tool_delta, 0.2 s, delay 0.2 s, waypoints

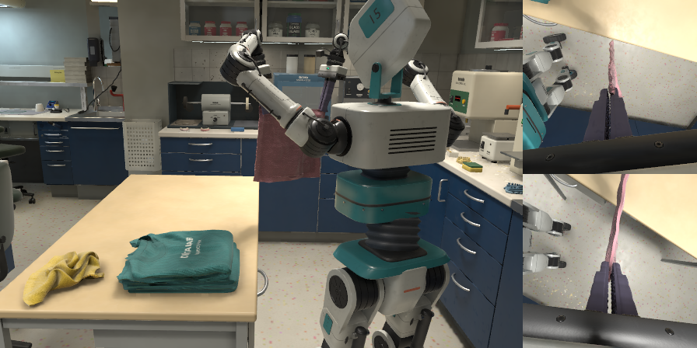R 244 190 1700, -23 97 -9, -40 0 92, 6. L 16 191 1602, 19 98 8, -39 0 92, 3. Base. Camera 1442, 0 26 97, 100 -2 0

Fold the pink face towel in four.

R500500500500500500502 L501500500500499499497 B500500393
